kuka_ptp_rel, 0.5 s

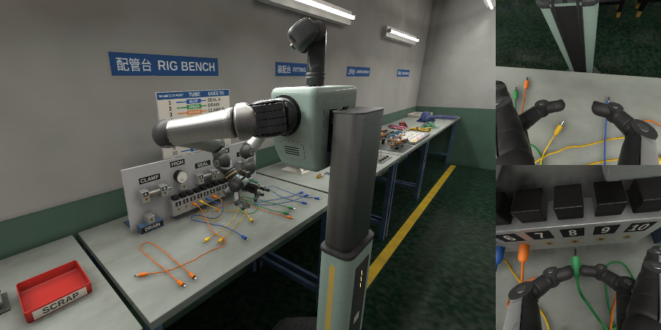R joints 87 8 -129 97 -49 -46 -93, 574 -41 54, 63 0 -78, -1 -100 0, 7, tips 0 -16 130, 23 102 130, 0 9 132, -23 101 130. L joints 82 35 -107 114 -69 25 79, 271 99 133, -62 -18 -76, -7 98 -17, 36, tips 0 28 129, 23 -103 129, 0 -26 130, -23 -99 132. Torso joints 866. Base. Camera -453 863 637, 67 -68 -29, -72 -70 -2

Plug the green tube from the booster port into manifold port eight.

R: GRIP(0.0)
L: PTP_REL {A1 -2.07, A2 0.06, A3 -0.36, A4 -0.47, A5 0.64, A6 -0.66, A7 2.53}
